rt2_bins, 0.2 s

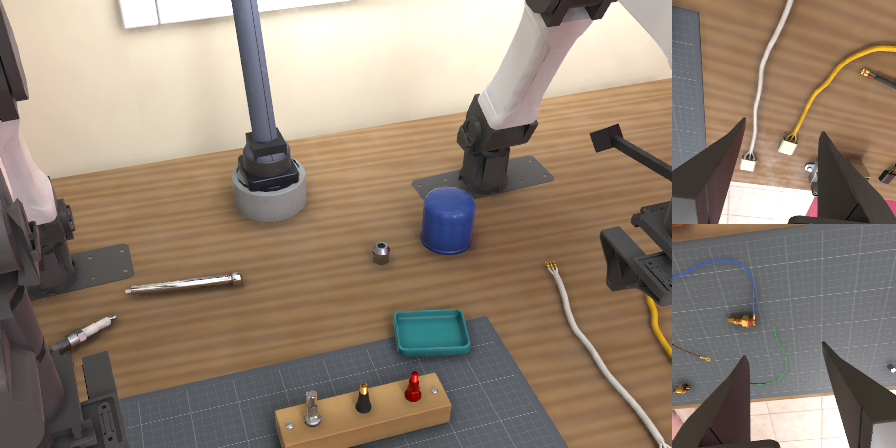R 398 -294 115, 0 1 -100, -4 100 1, 75. L 396 295 110, 0 2 -100, 5 100 2, 75. Camera 848 -198 647, -74 26 -62, 33 94 -1

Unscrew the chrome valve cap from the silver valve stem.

0 128 128 128 128 128 128 27 128 128 128 128 128 128 0
